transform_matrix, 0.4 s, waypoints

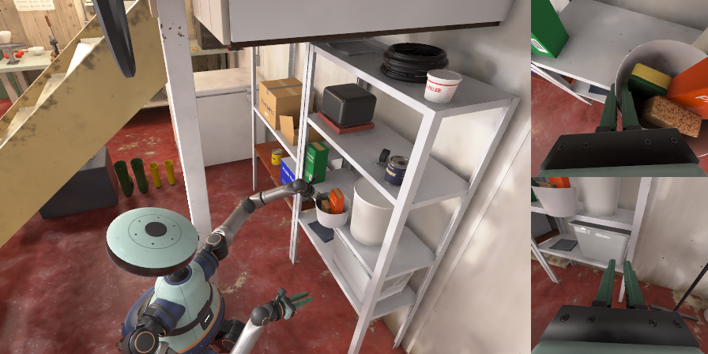R 481 206 808, 50 82 -28, 85 -52 0, 15. L 366 754 854, 35 63 -69, 92 -38 12, 6. Camera 643 -558 1938, -34 74 -59, 91 42 1
right matrix: 0.140 0.852 0.504 0.481 0.237 -0.523 0.819 0.206 0.961 0.005 -0.276 0.808; gripper: 0.015
left matrix: 0.188 0.916 0.354 0.366 0.675 -0.382 0.631 0.754 0.713 0.121 -0.690 0.854; gripper: 0.006

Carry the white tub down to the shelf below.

right matrix: 0.185 0.838 0.514 0.466 0.300 -0.546 0.782 0.172 0.936 0.010 -0.352 0.819
left matrix: 0.084 0.967 0.241 0.367 0.682 -0.233 0.693 0.817 0.726 0.106 -0.679 0.854; gripper: 0.000
